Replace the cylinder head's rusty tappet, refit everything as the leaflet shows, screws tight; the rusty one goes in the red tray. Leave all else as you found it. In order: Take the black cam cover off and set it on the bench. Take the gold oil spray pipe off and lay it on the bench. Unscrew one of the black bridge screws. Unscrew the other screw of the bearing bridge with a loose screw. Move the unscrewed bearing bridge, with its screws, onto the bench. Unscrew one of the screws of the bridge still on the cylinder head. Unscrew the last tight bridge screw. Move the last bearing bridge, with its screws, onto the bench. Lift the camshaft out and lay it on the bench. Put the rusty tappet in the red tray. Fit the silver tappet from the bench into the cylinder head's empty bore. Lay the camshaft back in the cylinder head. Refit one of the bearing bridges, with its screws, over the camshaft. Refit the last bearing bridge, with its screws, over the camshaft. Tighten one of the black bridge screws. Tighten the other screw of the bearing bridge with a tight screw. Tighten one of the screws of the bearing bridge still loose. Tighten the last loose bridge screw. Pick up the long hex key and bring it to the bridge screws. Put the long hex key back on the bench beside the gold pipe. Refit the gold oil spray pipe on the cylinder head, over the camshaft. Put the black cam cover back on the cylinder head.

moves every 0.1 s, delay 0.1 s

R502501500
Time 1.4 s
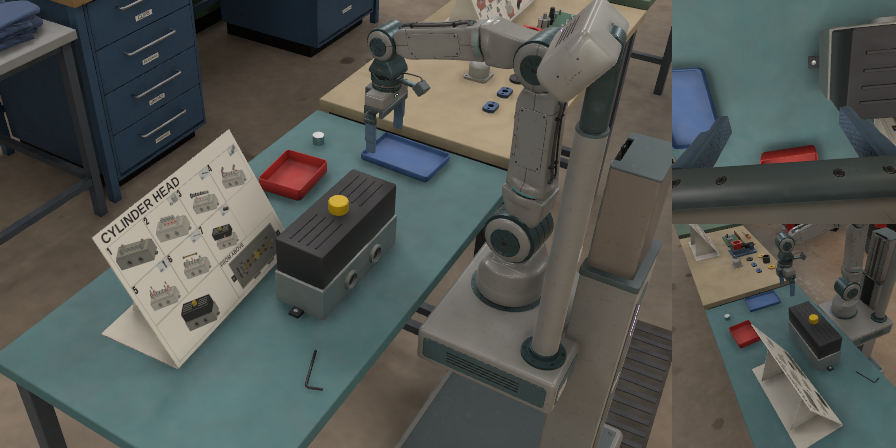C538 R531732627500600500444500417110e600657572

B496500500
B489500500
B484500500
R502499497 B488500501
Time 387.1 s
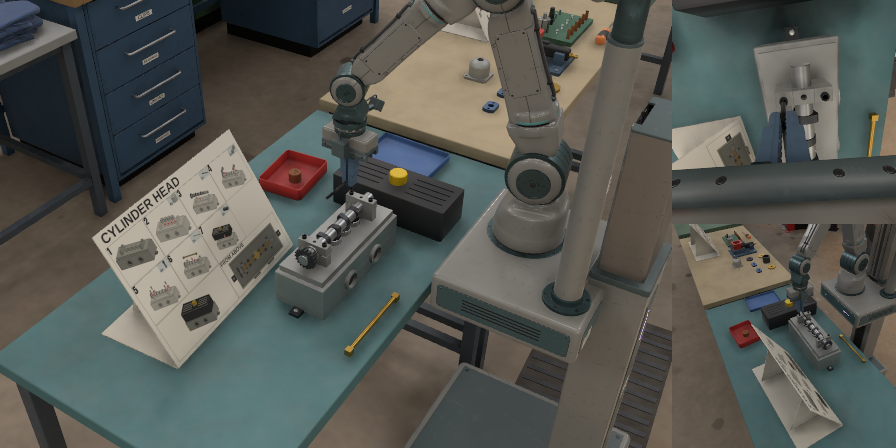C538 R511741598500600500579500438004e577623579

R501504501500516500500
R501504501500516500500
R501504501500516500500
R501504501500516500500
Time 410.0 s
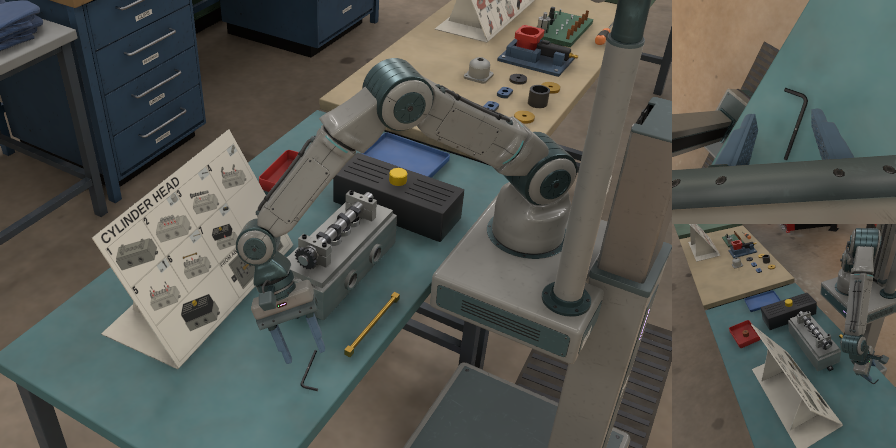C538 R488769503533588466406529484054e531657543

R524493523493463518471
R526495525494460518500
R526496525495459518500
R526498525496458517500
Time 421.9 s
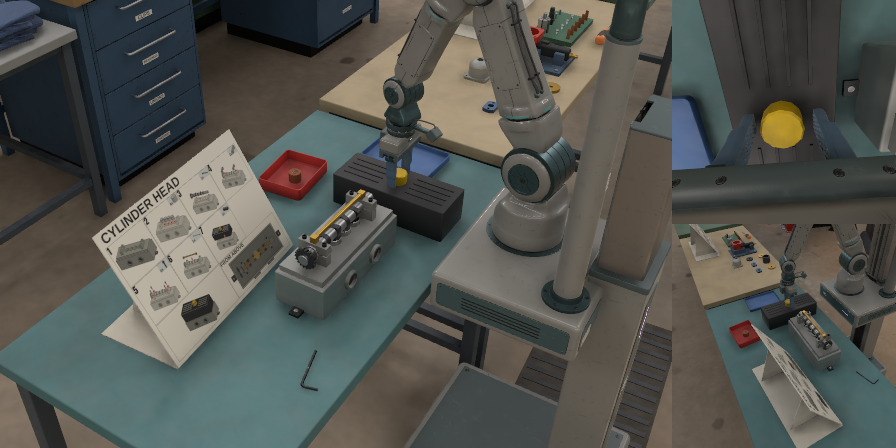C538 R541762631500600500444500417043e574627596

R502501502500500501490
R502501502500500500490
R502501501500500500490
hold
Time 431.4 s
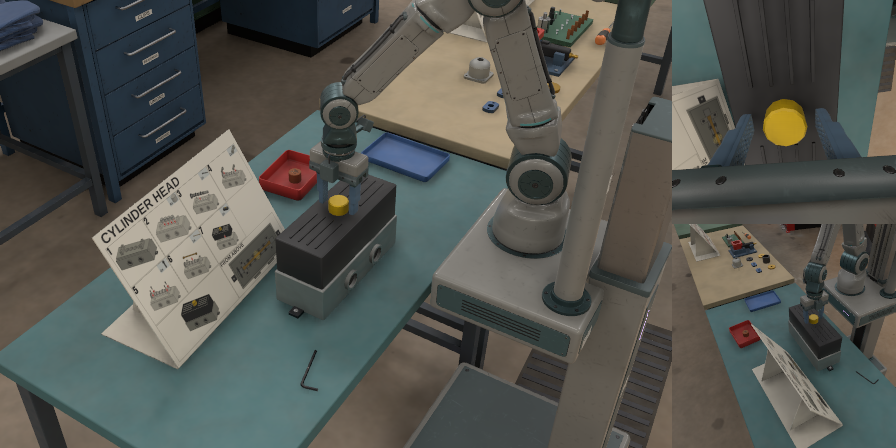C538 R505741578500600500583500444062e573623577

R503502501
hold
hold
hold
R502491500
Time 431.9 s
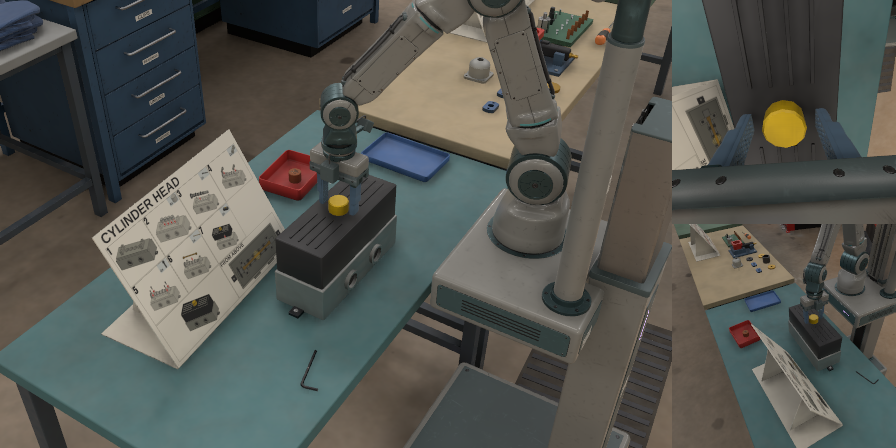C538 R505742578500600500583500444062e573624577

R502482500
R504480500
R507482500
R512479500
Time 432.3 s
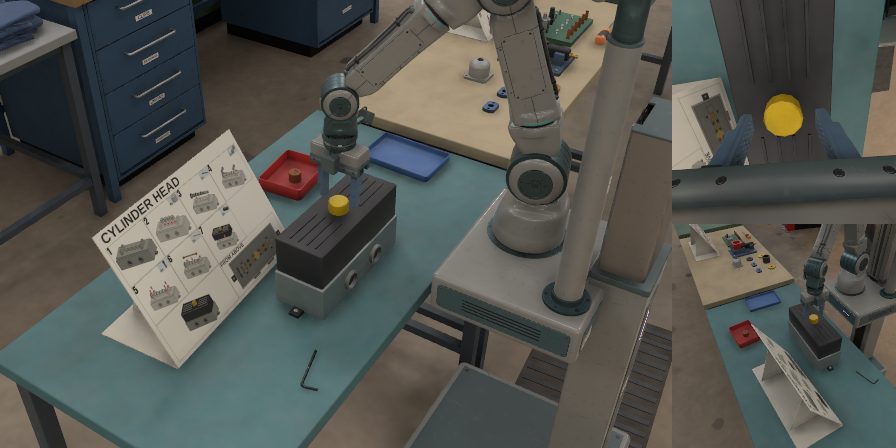C538 R505736578500600500583500444062e578622576

R516474499
R520470499
R522468499
R520470499
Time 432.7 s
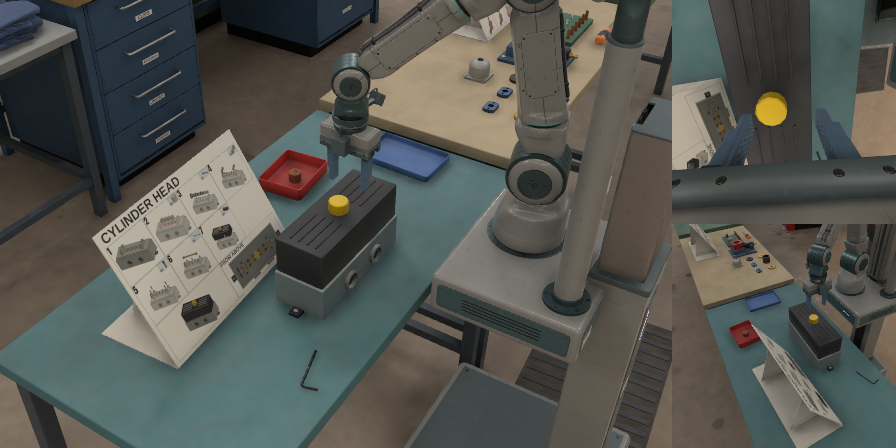C538 R511725577499600500583500444062e589619572

R516476499
R510487500
hold
hold
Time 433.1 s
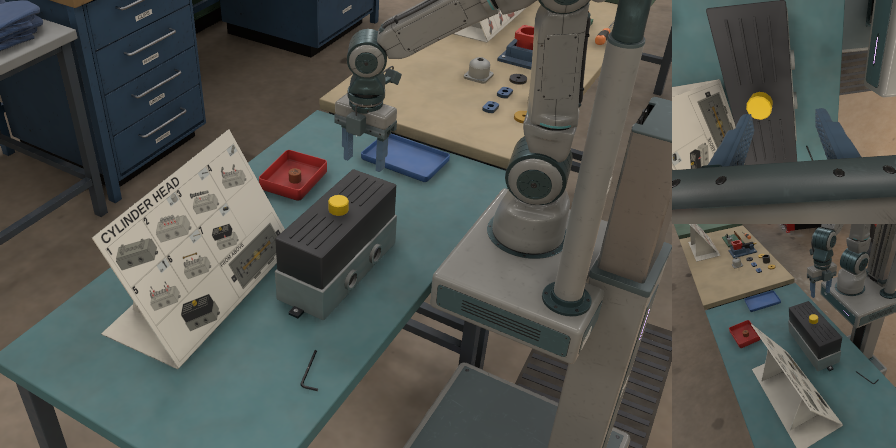C538 R517714576499600500583500444062e600618568

hold
hold
hold
hold
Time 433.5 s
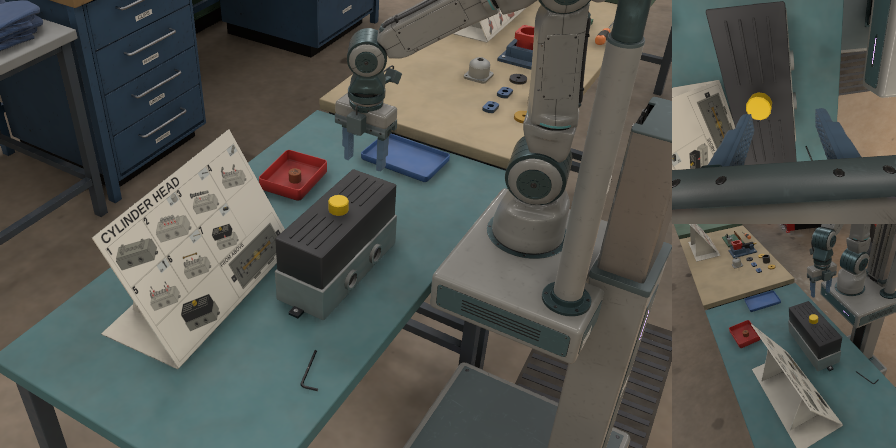C538 R517714577500600500583500444062e600618568

hold
hold
hold
hold
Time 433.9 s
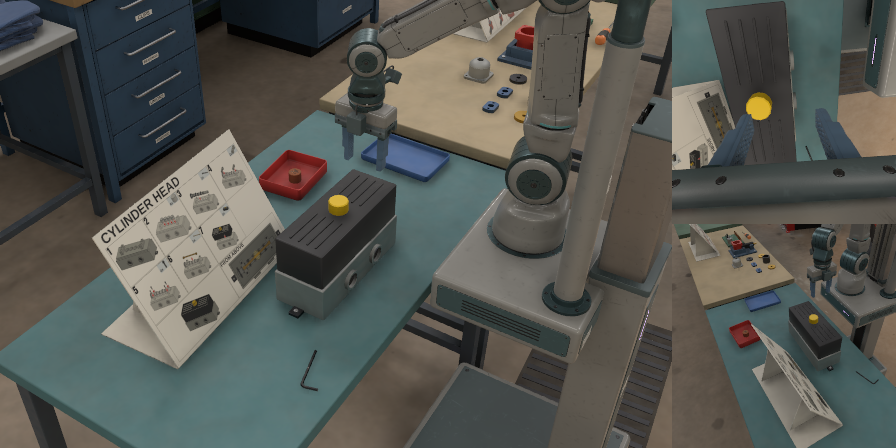C538 R517714577500600500583500444062e600618568

hold
hold
hold
hold
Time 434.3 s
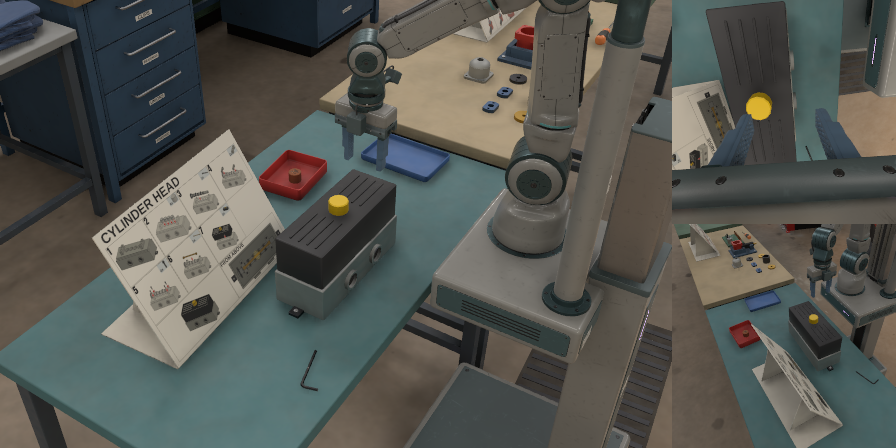C538 R517714577500600500583500444062e600618568

done
